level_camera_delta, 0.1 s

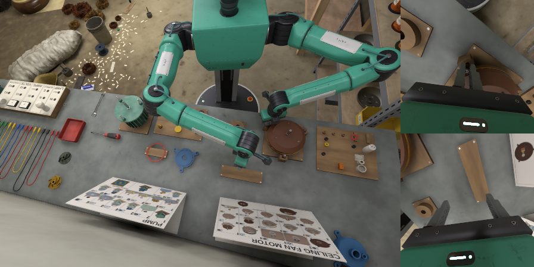R 89 877 230, 0 100 0, -38 0 -93, 80. L 247 957 440, 0 100 1, 98 0 20, 10. Base. Camera 1810, -11 92 38, 99 12 0

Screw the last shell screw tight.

R500500500 L499500500500488500503 B500500500
